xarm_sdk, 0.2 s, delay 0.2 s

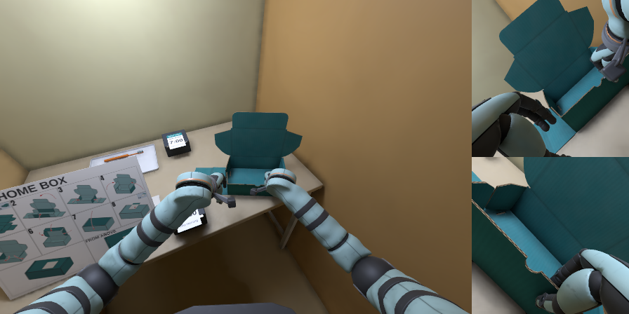R 539 -142 857, 7 0 -100, 99 -9 7, 0, tips 12 33 105, 15 43 105, 3 44 105. L 455 30 952, 8 -15 -99, -99 12 -10, 44, tips 12 -11 105, 18 -67 105, 3 -68 105. Base. Head -2 40. Camera 112 -2 1440, 72 -3 -69, -3 -100 0
right.set_servo_cartesian([539.4, -142.0, 856.6, 176.1, -0.2, 84.7])
right.set_gripper_position(0)
right.move_thumb(12.0, 32.9, 104.5)
right.move_index(15.2, 42.7, 105.4)
right.move_middle(3.2, 43.7, 104.8)
left.set_servo_cartesian([455.1, 30.3, 952.5, -174.4, -7.9, -97.8])
left.set_gripper_position(466)
left.move_thumb(12.2, -10.7, 104.7)
left.move_index(17.9, -67.2, 105.2)
left.move_middle(3.1, -67.6, 105.3)
base.move(0.0, 0.0, 0.0)
head.move(-1.9, 39.8)

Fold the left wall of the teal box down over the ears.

right.set_servo_cartesian([549.8, -185.9, 856.0, 176.3, -0.2, 89.4])
right.set_gripper_position(5)
right.move_thumb(17.5, 65.3, 85.0)
right.move_index(15.2, 21.3, 92.9)
right.move_middle(4.1, 33.4, 99.1)
left.set_servo_cartesian([455.1, 29.6, 952.5, -174.4, -7.9, -97.8])
left.move_thumb(12.5, -9.9, 104.6)
left.move_index(17.9, -67.1, 105.2)
left.move_middle(3.6, -67.6, 105.4)
base.move(-0.1, 0.2, 0.0)
